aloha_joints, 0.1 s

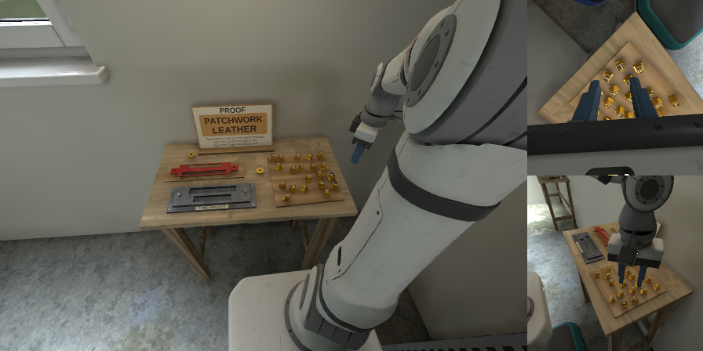R joints 27 4 116 0 60 -76, 419 -186 983, 0 -1 -100, -76 65 0, 36. Torso joints 391. Camera 0 141 1419, 65 -7 -76, -11 -99 0
[0.475, 0.066, 2.027, -0.009, 1.046, -1.331, 0.33, 0.391]

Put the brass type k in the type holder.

[0.352, 0.159, 2.029, 0.002, 0.953, -1.589, 0.22, 0.391]
